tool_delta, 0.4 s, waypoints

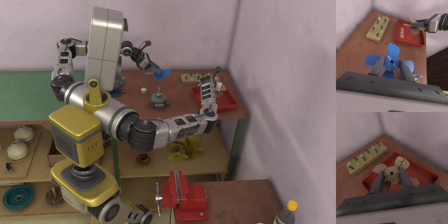R 292 913 1434, 34 57 75, 91 0 -41, 40. L -16 852 1484, 75 64 16, 21 0 -98, 41. Base. Camera 1006, 3 61 79, 100 -5 0

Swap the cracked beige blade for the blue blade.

R486505515500500500490 L505538491474499522460 B500500500
